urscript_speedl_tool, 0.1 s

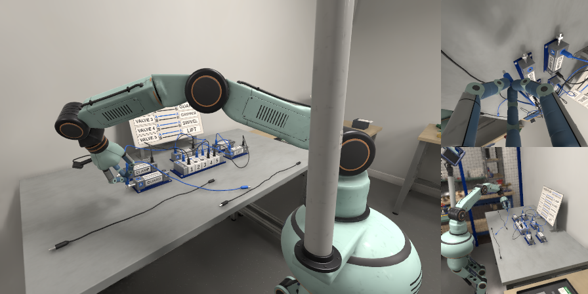R -316 360 655, 21 86 47, 13 -50 85, 5, tips 0 -18 146, 8 -1 143, -5 -1 142. Base. Camera 1321, 1 36 93, 100 -3 0

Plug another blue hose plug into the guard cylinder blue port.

speedl(in_tool([0.019, 0.145, 0.094, -0.49, 0.34, -0.17]), a=5)
rq_move(243)
set_thumb([0.000, 0.000, 0.000])
set_index([0.000, 0.000, 0.000])
set_middle([0.000, 0.000, 0.000])
set_base([0.000, 0.000, 0.00])
